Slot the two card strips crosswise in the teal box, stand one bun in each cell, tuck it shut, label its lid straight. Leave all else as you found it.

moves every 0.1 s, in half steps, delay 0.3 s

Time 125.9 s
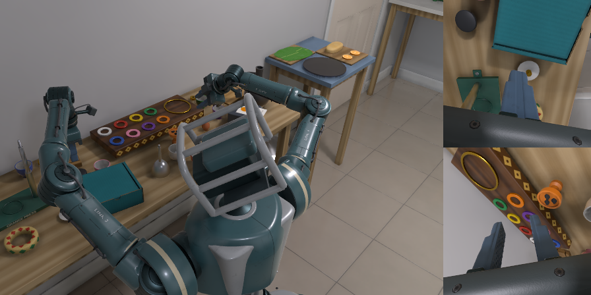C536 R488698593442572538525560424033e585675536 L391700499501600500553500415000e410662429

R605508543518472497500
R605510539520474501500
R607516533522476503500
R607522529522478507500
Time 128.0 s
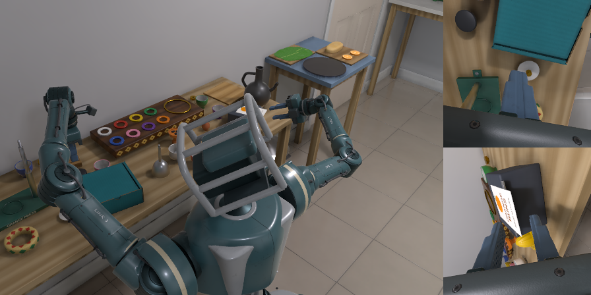C536 R558722612417542536539591484033e609709519 L391700499501600500553500415000e410661428

R474504509
R474502509
R476502509
R480502507
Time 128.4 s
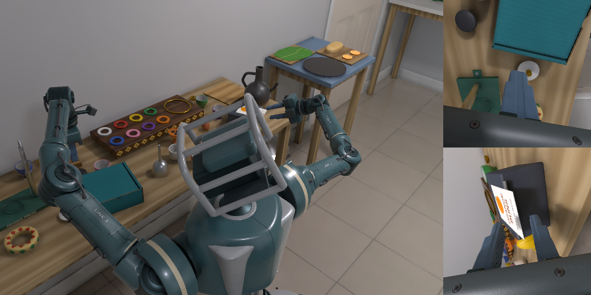C536 R554722614417542536539591484033e608707521 L391700499501600500553500415000e410661428

R484500507
R488500502
R494500502
hold
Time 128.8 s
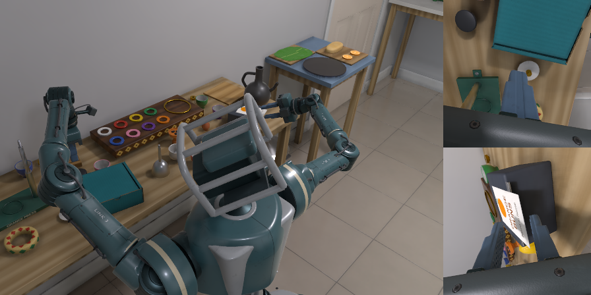C536 R549723616417542536539591484033e607705523 L391700499501600500553500415000e410661428

hold
R500500500500500500467
hold
hold
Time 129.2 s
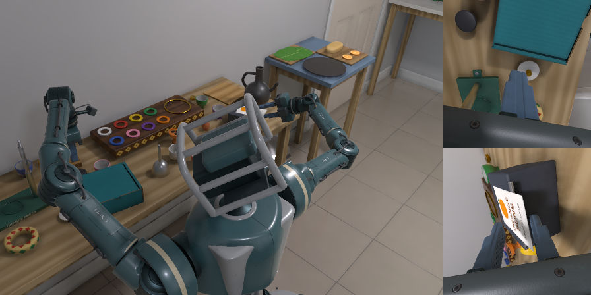C536 R548723616417542536539591484033e607704523 L391700499501600500553500415000e410661428

hold
hold
hold
hold
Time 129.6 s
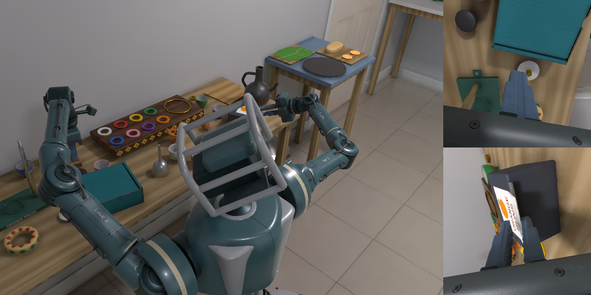C536 R548723616417542536539591484005e607704523 L391700499501600500553500415000e410661428

hold
R500500500
R500496500
R502488500
